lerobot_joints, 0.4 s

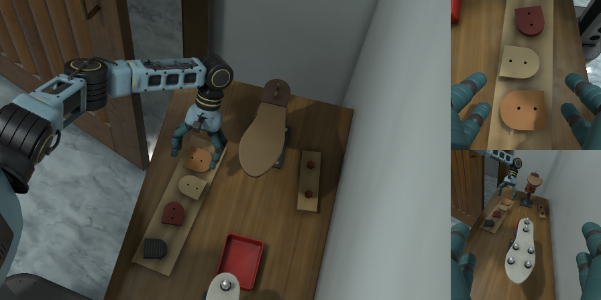R joints 43 28 -20 88 107 -91 15, 493 -77 411, -14 92 -36, 93 25 26, 112, tips 19 -66 131, 19 66 131, -19 66 131, -19 -66 131. L joints -13 51 20 58 85 -95 -37, 282 523 77, 4 -59 -80, -100 -8 0, 80, tips 19 48 131, 19 -48 131, -19 -48 131, -19 48 131. Torso joints 795. Base. Camera 602 -181 1706, -14 41 -90, 92 39 3
{"right_j1.pos": 42.7, "right_j2.pos": 28.1, "right_j3.pos": -20.4, "right_j4.pos": 88.1, "right_j5.pos": 106.7, "right_j6.pos": -91.4, "right_j7.pos": 14.9, "right_grip.pos": 100, "right_thumb_x.pos": 18.6, "right_thumb_y.pos": -65.8, "right_thumb_z.pos": 131.2, "right_index_x.pos": 18.6, "right_index_y.pos": 65.7, "right_index_z.pos": 131.2, "right_middle_x.pos": -18.6, "right_middle_y.pos": 65.7, "right_middle_z.pos": 131.2, "right_ring_x.pos": -18.6, "right_ring_y.pos": -65.7, "right_ring_z.pos": 131.2, "left_j1.pos": -12.5, "left_j2.pos": 51.2, "left_j3.pos": 19.9, "left_j4.pos": 57.6, "left_j5.pos": 84.8, "left_j6.pos": -95.4, "left_j7.pos": -37.1, "left_grip.pos": 71, "left_thumb_x.pos": 18.6, "left_thumb_y.pos": 47.8, "left_thumb_z.pos": 131.0, "left_index_x.pos": 18.6, "left_index_y.pos": -48.0, "left_index_z.pos": 131.2, "left_middle_x.pos": -18.6, "left_middle_y.pos": -48.0, "left_middle_z.pos": 131.2, "left_ring_x.pos": -18.6, "left_ring_y.pos": 48.0, "left_ring_z.pos": 131.2, "t1.pos": 794.9, "forward.pos": 0.0, "left.pos": 0.0, "turn_left.pos": 0.0}

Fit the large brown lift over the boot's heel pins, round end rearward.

{"right_j1.pos": 42.7, "right_j2.pos": 28.1, "right_j3.pos": -20.4, "right_j4.pos": 88.1, "right_j5.pos": 106.7, "right_j6.pos": -91.4, "right_j7.pos": 14.9, "right_grip.pos": 100, "right_thumb_x.pos": 18.6, "right_thumb_y.pos": -65.8, "right_thumb_z.pos": 131.2, "right_index_x.pos": 18.6, "right_index_y.pos": 65.7, "right_index_z.pos": 131.2, "right_middle_x.pos": -18.6, "right_middle_y.pos": 65.7, "right_middle_z.pos": 131.2, "right_ring_x.pos": -18.6, "right_ring_y.pos": -65.7, "right_ring_z.pos": 131.2, "left_j1.pos": -13.3, "left_j2.pos": 51.0, "left_j3.pos": 19.8, "left_j4.pos": 59.1, "left_j5.pos": 83.9, "left_j6.pos": -93.9, "left_j7.pos": -36.6, "left_grip.pos": 71, "left_thumb_x.pos": 18.6, "left_thumb_y.pos": 47.7, "left_thumb_z.pos": 131.0, "left_index_x.pos": 18.6, "left_index_y.pos": -48.3, "left_index_z.pos": 131.5, "left_middle_x.pos": -18.6, "left_middle_y.pos": -48.3, "left_middle_z.pos": 131.5, "left_ring_x.pos": -18.6, "left_ring_y.pos": 48.3, "left_ring_z.pos": 131.5, "t1.pos": 794.9, "forward.pos": -0.2, "left.pos": 0.1, "turn_left.pos": 0.0}
